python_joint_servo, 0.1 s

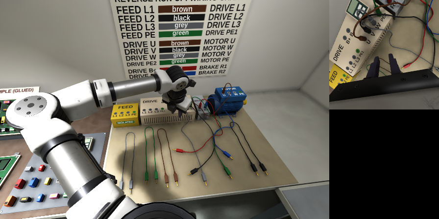R joints -48 103 88 118 90 75 150, 715 -110 141, 26 -11 -96, -65 -76 -9, 26. Torso joints 663. Base. Head -6 43. Camera 252 -8 607, 72 -7 -69, -10 -100 0
arm.servo_j([-0.844, 1.792, 1.529, 2.058, 1.567, 1.313, 2.614])
arm.gripper.move(0.026)
torso.move(0.663)
base.move(0.000, 0.000, 0.000)
head.move(-0.099, 0.759)

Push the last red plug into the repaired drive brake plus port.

arm.servo_j([-0.770, 1.814, 1.551, 2.000, 1.471, 1.407, 2.715])
